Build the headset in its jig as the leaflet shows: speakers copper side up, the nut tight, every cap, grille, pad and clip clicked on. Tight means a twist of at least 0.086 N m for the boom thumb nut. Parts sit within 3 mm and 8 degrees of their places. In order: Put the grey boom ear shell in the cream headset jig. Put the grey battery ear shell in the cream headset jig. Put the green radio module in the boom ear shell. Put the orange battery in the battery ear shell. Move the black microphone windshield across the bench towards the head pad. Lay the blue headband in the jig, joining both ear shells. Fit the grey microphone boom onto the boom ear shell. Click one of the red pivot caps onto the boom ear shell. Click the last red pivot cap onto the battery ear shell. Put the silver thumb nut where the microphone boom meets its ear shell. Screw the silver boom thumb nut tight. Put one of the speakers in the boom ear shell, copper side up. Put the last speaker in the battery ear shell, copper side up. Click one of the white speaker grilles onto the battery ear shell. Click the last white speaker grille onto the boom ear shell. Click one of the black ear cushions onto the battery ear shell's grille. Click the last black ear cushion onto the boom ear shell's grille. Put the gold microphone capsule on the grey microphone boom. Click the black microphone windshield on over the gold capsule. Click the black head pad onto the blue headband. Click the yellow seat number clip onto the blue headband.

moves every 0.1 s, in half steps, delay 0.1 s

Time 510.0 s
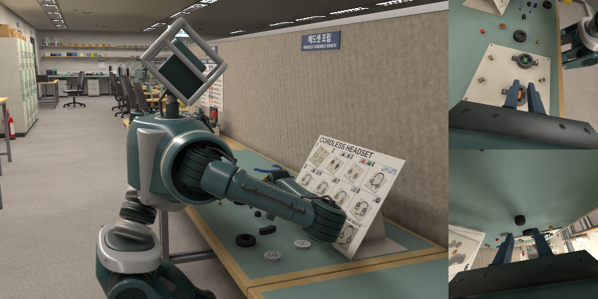C512 R528617588478562575404500472039e557587473 L486604675523571433406500467018e413558667

R539462404
R547480381496502499500
R550494377488504498500
R553504374481506494500e439456395
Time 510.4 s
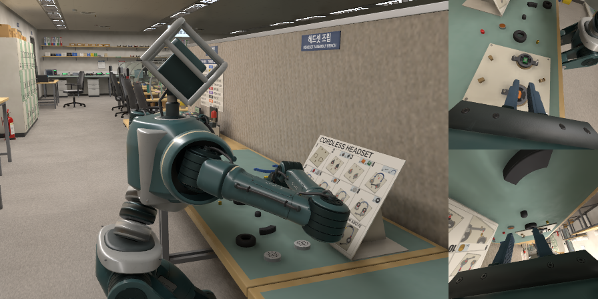C512 R535608570479563575404500472039e552579453 L486604675523571433406500467018e413558667

R551506373477508494500e436454410
R551506371472508495500
R551506373472508495500
R553506370471510494500
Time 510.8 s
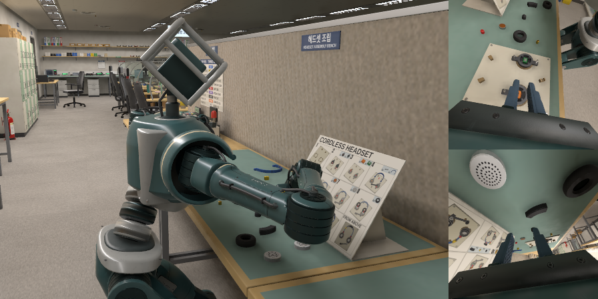C512 R547609543486575565402500478039e538570433 L486604675523571433406500467018e413558667

R554506368470510496500
R547502369472510497500
R538496367472510497500
R517484367470510496500
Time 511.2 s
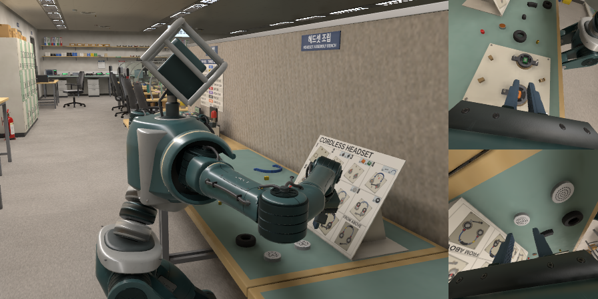C512 R558610515493587549401500485039e524565422 L486604675523571433406500467018e413558667

R497474367470510498500
R471462372470510498500
R454454379470510498500
R445450384470510498500e410492481
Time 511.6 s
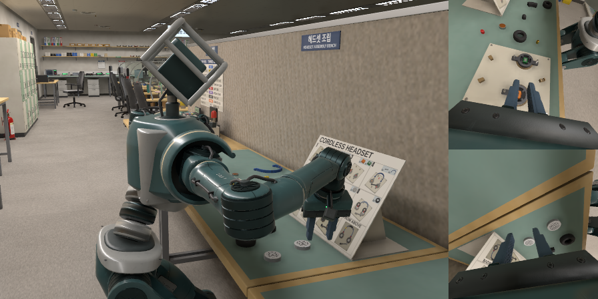C512 R558604487498595531400500493039e507560415 L486604675523571433406500467018e413558667

R442448385471510501500
R442448387471510501500
R442448389471508503500e416480500
R454458412479506502500e426466506
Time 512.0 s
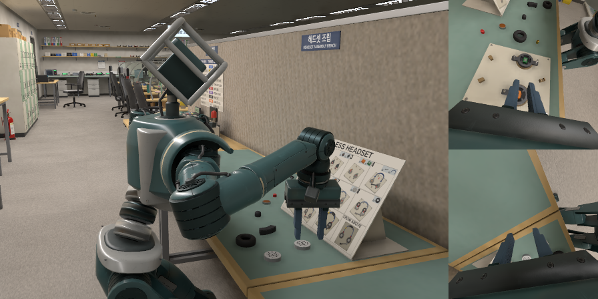C512 R546593463501599511400501500039e488558412 L486604675523571433406500467018e413558667

R469470439487504502500e441462509
R484484468e470474509
Re489486504
hold
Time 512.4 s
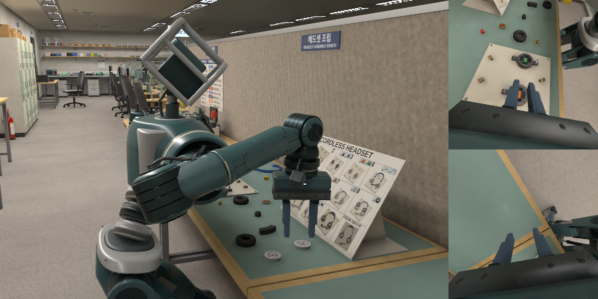C512 R538586449500600501400500503039e475552413 L486604675523571433406500467018e413558667

hold
hold
B500502500
B500506500
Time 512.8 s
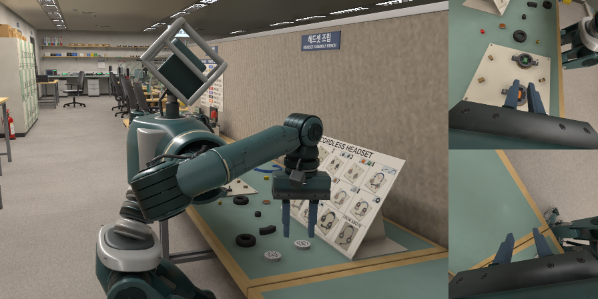C512 R538586449500600500400500503039e474551414 L486604675523571433406500467018e413558667

R500500500 B500511500
B500516500
B500520500
B500523500
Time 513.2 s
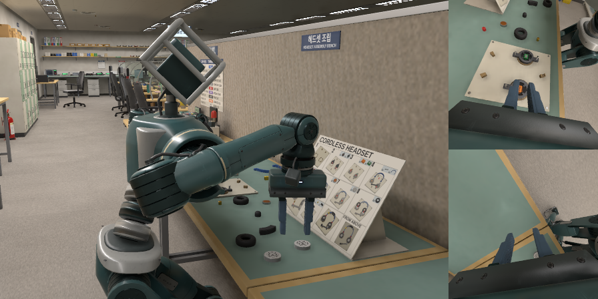C512 R537586454500600500400500503039e473551418 L484604680523571433406500467018e412558671

B500527501
B500530501
B500532500
B500535500
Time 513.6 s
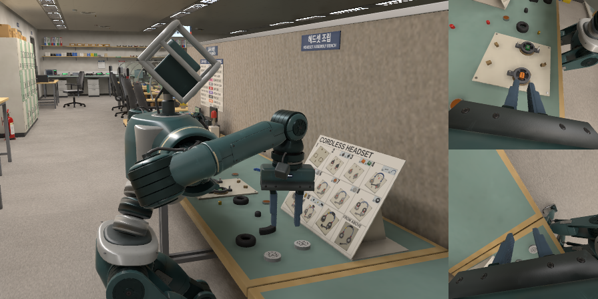C512 R533586465500600500400500503039e470551428 L480604691523571433406500467018e408558682

B500537500
B500538500
B500538500
B500538501
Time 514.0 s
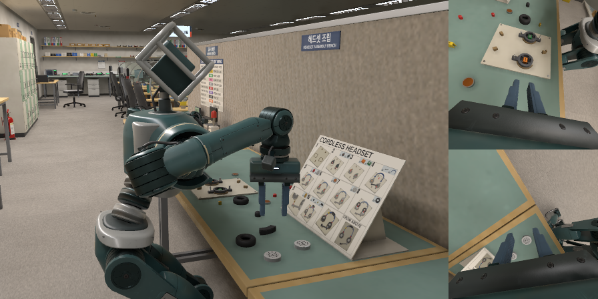C512 R528586480500600500400500503039e465551443 L475604706523571433406500467018e404558696

B500537501
B500536500
B500533500
B500532500
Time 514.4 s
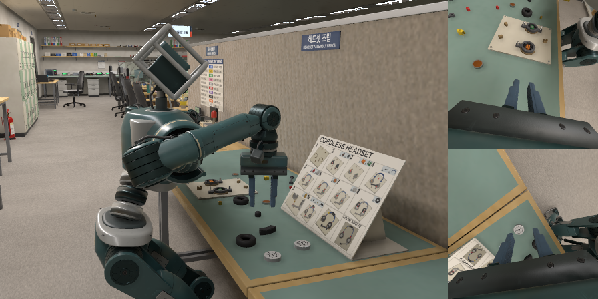C512 R523586495500600500400500503039e460551458 L470604721523571433406500467018e398558712

B499529501
B499525501
B500521500
B500518500
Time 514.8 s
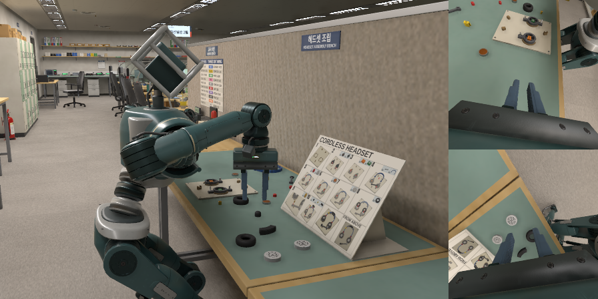C512 R520586507500600500400500503039e456551470 L466604733523571433406500467018e394558723

B500514500
B500510500
hold
hold
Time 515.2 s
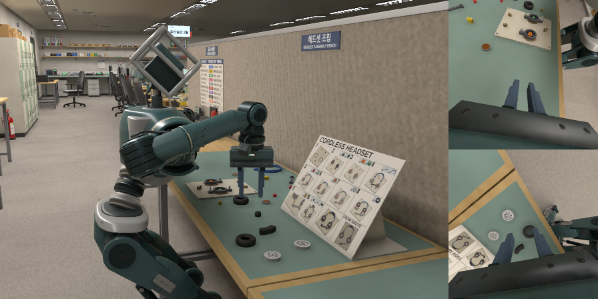C512 R518586512500600500400500503039e454551476 L464604738523571433406500467018e392558730

hold
hold
hold
L531502496504496501510
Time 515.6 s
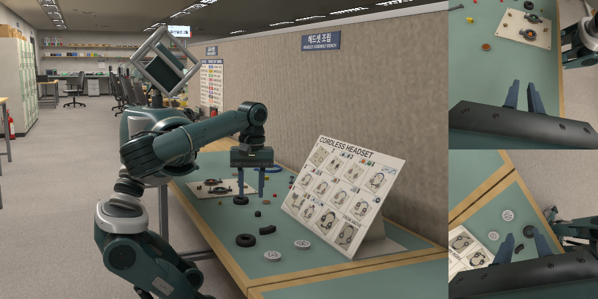C512 R518586512500600500400500503039e454551476 L464604738523571433406500467018e392558730

L565504492509490504500
L596510490517480507500
L614512489524472511500
L620510488528468513500
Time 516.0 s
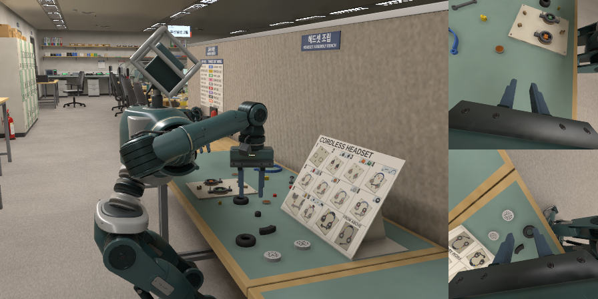C512 R518586512500600500400500503039e454551477 L480606736527578443410499457028e397559732

L620510488528468515500
L622510489527466517500
L622510489527466519500
L622508489525466521500e628512510
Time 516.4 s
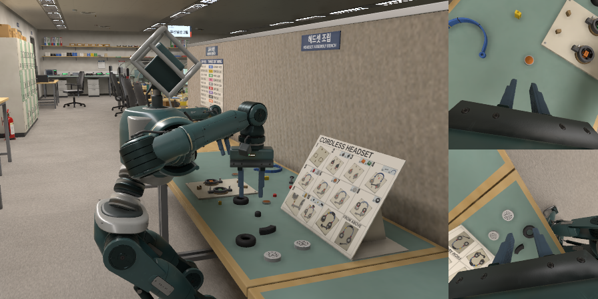C512 R518586512500600500400500503039e454551477 L505608734526590466422499437028e414563738

L618508488523466521500e639504498
L618510488522466523500e641498484
L616512488522468525500
L612518489519468526500
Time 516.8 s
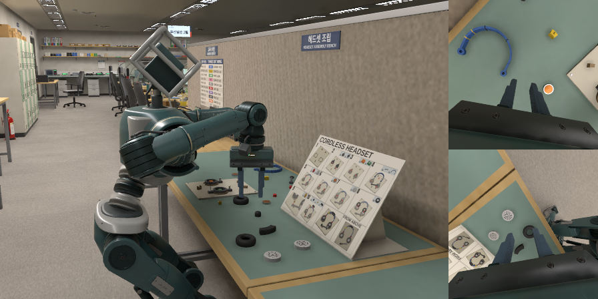C512 R518586512500600500400500503039e454551477 L531610732516598487440499420028e444564738

L602526489517470526500
L569538493515478519500
L533544496508486512500
L508540501503492505500
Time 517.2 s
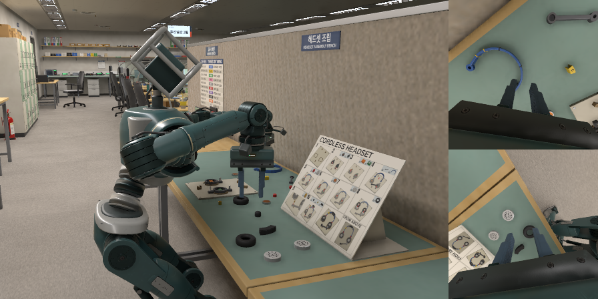C512 R518586512500600500400500503039e454552477 L549616729501600499456500410028e473564726

L502528502
L500516500502500500500
L500508500
hold
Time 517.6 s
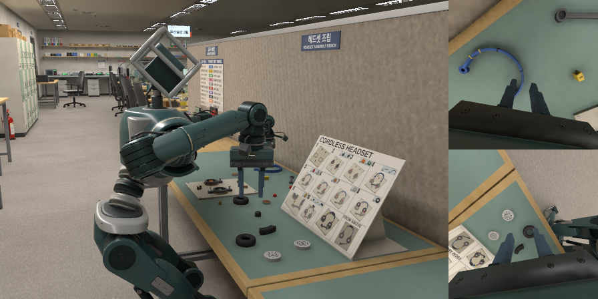C512 R518586512500600500400500503039e454552477 L550622730500600500458500409028e475566724

hold
L500500500
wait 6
L498500500
hold
hold
hold
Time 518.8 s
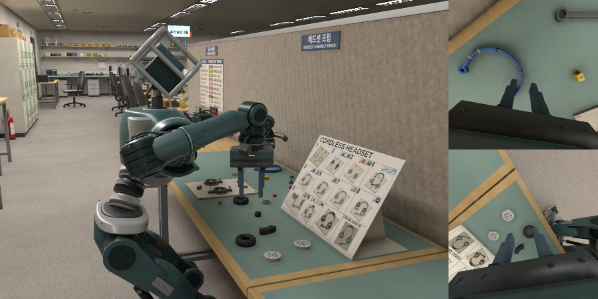C512 R518586512500600500400500503039e454552477 L550622730500600500458500409028e475566724

L493508505
L488516508500498500500
L491522506
L496524501
L500520500
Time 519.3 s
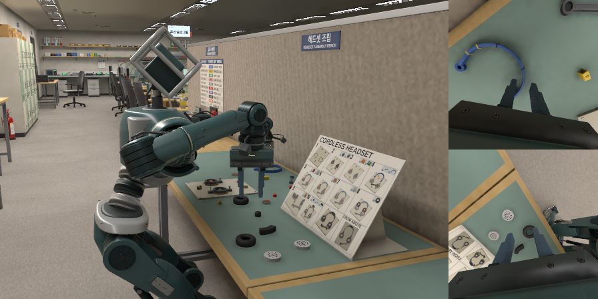C512 R518586512500600500400500503039e454552477 L548625731500600500459500409028e473568725

L500514500
hold
hold
L500500500500500500472
